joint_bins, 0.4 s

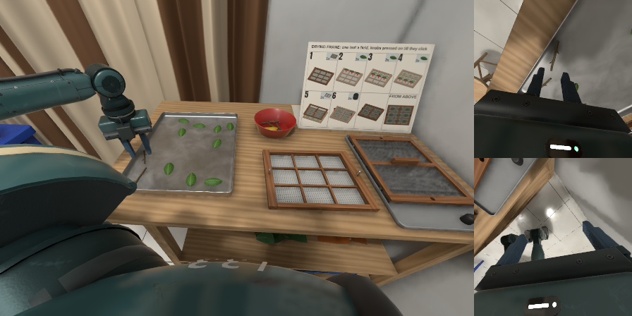R joints -27 125 24 106 118 -75 28, 418 -360 129, 0 0 -100, 0 -100 0, 110. L joints 70 106 -73 115 94 -86 63, 285 501 49, -1 -1 -100, 80 -60 0, 34. Torso joints 277. Base. Head 32 44. Camera 99 43 409, 61 38 -70, 53 -85 0

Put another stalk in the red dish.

128 128 128 128 128 128 128 255 119 127 114 127 121 149 127 52 128 128 128 128 128 128
